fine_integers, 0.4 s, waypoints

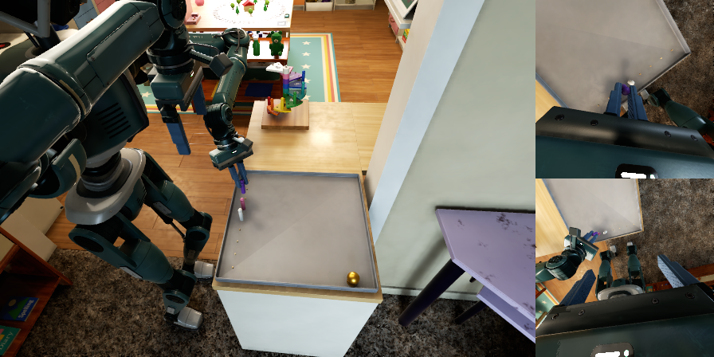R 332 -120 469, 0 0 -100, 0 -100 0, 110. L 368 20 160, 24 -28 -93, -75 -66 0, 13. Base. Camera 531 -546 801, -10 67 -74, 99 10 -4
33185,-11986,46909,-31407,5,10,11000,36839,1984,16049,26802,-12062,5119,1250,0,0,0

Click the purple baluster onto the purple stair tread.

33179,-12015,46924,-31413,6,7,11000,39704,16703,19932,29465,-6136,5563,48,3,-7,-1
